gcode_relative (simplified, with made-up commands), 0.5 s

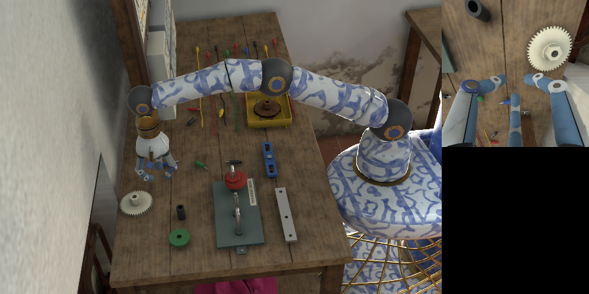R 680 -80 67, 0 0 -100, 80 -60 0, 35, tips 0 -26 146, 22 13 146, -22 13 147. Base. Camera 605 931 1037, -8 -74 -67, -98 18 -8

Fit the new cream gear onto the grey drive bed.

G91 G1 X53.4 Y30.4 Z-3.0 A-4.5 B-7.9 C5.2 S35.0
